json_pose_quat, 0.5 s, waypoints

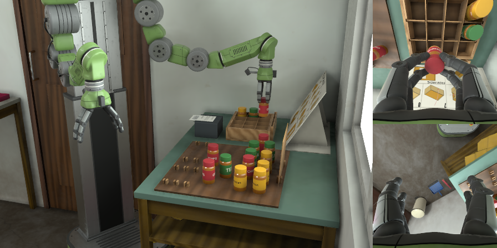R 462 -260 1021, 0 0 -100, 0 100 0, 126, tips 18 -74 147, 18 74 147, -18 74 147, -18 -74 147. L 441 565 977, 0 0 -100, -60 80 0, 17, tips 19 16 146, 18 -18 146, -18 -18 146, -18 17 146. Base. Camera 1670 -800 1502, -75 57 -33, 60 80 -2
{"right": {"position": [0.462, -0.260, 1.021], "rotation": [0.000, 0.000, -1.000, 0.001], "gripper": 0.126, "thumb": [0.018, -0.074, 0.147], "index": [0.018, 0.074, 0.147], "middle": [-0.018, 0.074, 0.147], "ring": [-0.018, -0.074, 0.147]}, "left": {"position": [0.441, 0.565, 0.977], "rotation": [0.002, 0.317, -0.948, -0.002], "gripper": 0.017, "thumb": [0.019, 0.016, 0.146], "index": [0.018, -0.018, 0.146], "middle": [-0.018, -0.018, 0.146], "ring": [-0.018, 0.017, 0.146]}, "base": [0.000, 0.000, 0.000]}

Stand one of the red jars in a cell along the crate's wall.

{"right": {"position": [0.462, -0.259, 1.021]}, "left": {"position": [0.441, 0.566, 0.912], "gripper": 0.002, "thumb": [0.019, 0.002, 0.141], "index": [0.019, 0.002, 0.138], "middle": [-0.017, 0.002, 0.138], "ring": [-0.017, -0.001, 0.139]}}
